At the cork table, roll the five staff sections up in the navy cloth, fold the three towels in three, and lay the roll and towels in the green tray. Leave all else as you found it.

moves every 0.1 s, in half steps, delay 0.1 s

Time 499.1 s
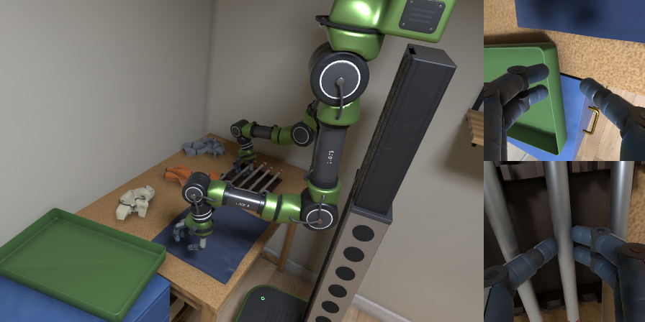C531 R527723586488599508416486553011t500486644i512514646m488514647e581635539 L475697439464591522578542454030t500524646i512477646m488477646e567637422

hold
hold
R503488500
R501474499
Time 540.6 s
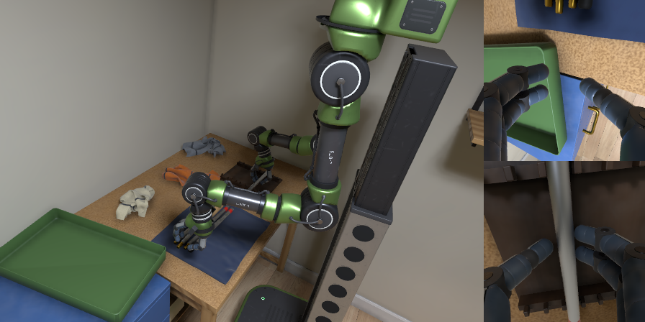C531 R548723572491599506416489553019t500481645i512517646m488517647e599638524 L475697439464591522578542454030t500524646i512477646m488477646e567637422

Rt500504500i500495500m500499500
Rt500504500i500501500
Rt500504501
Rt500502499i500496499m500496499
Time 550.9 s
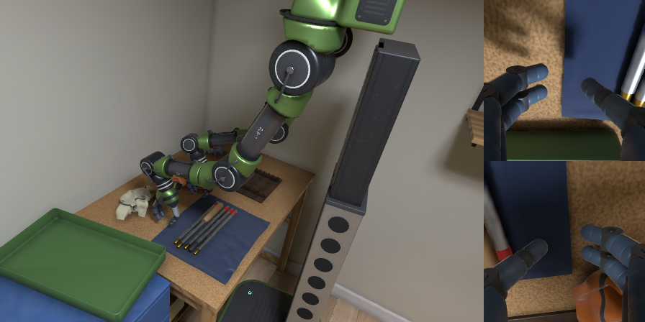C531 R479718532494600504414493551032t500475646i512524646m488524647e548632534 L451718486494600503586507449032t500525646i512476646m488476646e508631450

hold
R499504501 L500504500
R500508500499500499500 L503508500499500499500
R501514499499500496500 L506516497497500494500
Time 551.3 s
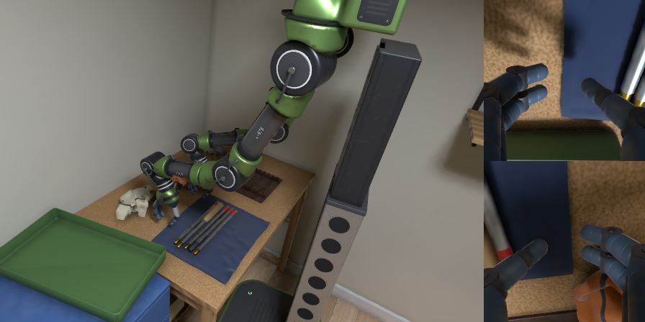C531 R478719532494600503414493551032t500475646i512524646m488524647e548632534 L451719487494600503586507449032t500525646i512476646m488476646e508631450

R500522497496500493500 L506522497496500493500
R499530499494500492500 L506530497494500492500
R497536500494500492500 L504536499494500492500
R500536500496500493500 L503538500496500493500
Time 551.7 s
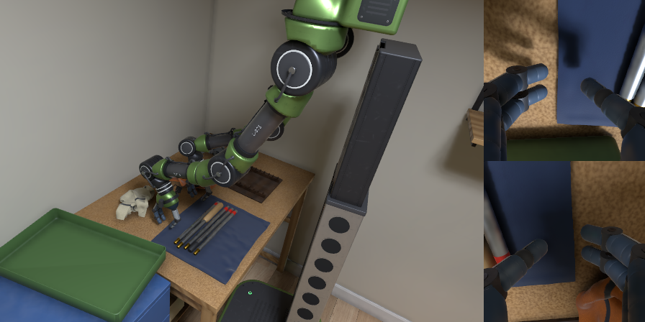C531 R478723531498600501414498551032t500475646i512524646m488524647e543630535 L452723486498600501586502449032t500525646i512476646m488476646e504629452

R501532499497500494500 L503532500497500494500
R504522499 L504522499
R504514499 L506514497
hold
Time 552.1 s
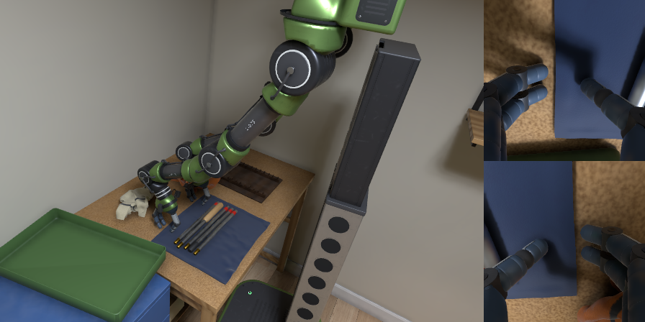C531 R478728531501600499414502551032t500475645i512524646m488524647e535626536 L452728486501600499586498449032t500525646i512476646m488476646e497625457

R504504499500500500500
R503504500
Lt500503500
hold
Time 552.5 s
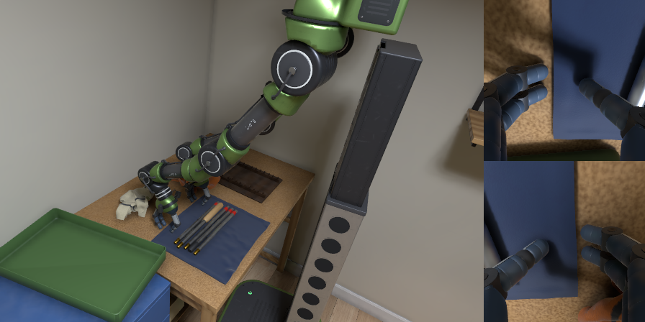C531 R478729531502600499414502551031t500476645i512524646m488524647e534625536 L452729486501600499586498449030t500523645i512476646m488476646e496624457

L503502500500500500500t500503501
hold
hold
Lt500503501
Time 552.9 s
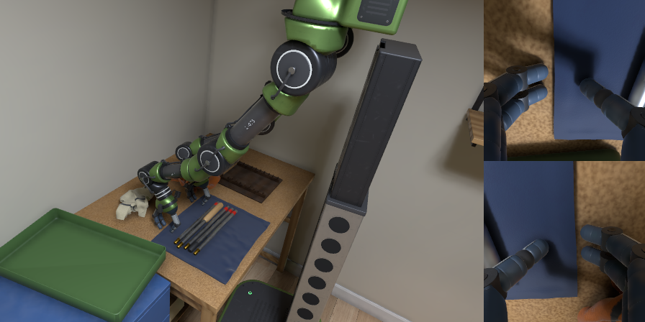C531 R478729531502600499414502551031t500475645i512524646m488524646e534625536 L452729486502600499586498449031t500524645i512476646m488476646e496624458

R504504499t500504501i500495500m500495500 L504502499t500497501i500505500m500505500
R507504499 L506502497t500496500
R508504497t500504500 L507502496t500496500
R508504497t500499500i500495500m500495500 L508504494t500495500i500505500m500505500
R508504497i500495500m500495500 L508502494
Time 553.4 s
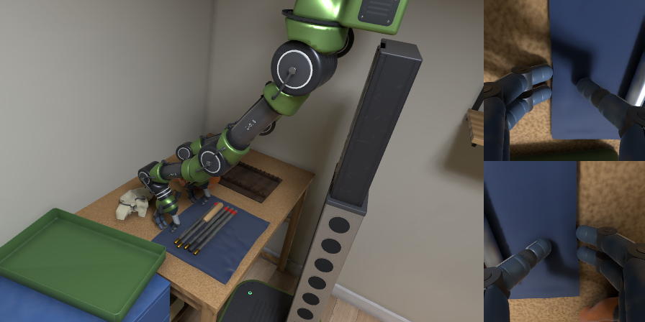C531 R479729531502600499414502551024t500479645i512519646m488519646e534625536 L453729486502600499586498449023t500521645i512481646m488481646e496624457

R508504497m500495500 L507502496t500496500i500505500m500505500
R510502496i500495500m500495500 L507502496t500496500i500505500m500505500
R511502494i500495500m500495500 L507502496i500505500m500505500
R514502494i500495500m500495500 L510502496t500496501i500505500m500505500
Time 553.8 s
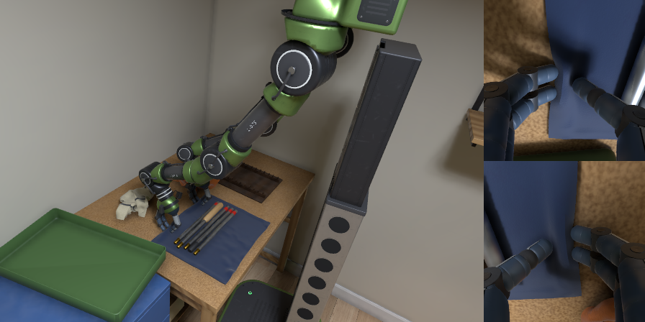C531 R480729530502600499414502551016t500480644i512513647m488513647e536627535 L454729485502600499586498449012t500516645i512487647m488487647e499626456

R513502493i500495500m500495500 L510502496i500505500m500505500
Ri500495500m500495500 L508502494t500496501i500505500m500505500
R508502497i500495500m500495500 Lt500496500i500505500m500505500
Ri500495500m500495500 Lt500495500i500505500m500505500
